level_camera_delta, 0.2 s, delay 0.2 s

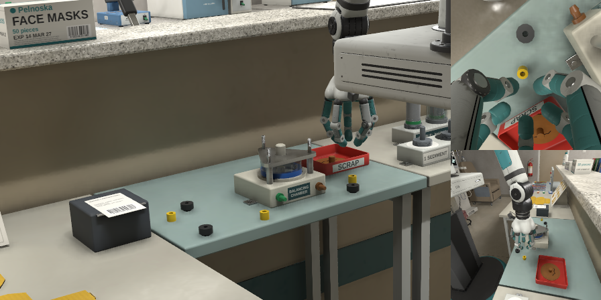R 253 427 1610, -1 100 -1, -53 0 85, 36, tips 0 -26 146, 25 -8 146, 15 21 146, -15 21 147, -25 -8 147. Base. Camera 532, -2 26 96, 100 6 0

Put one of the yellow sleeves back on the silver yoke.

R506524501500501499501i500500500m500500500r499500500l500500500 B500500500
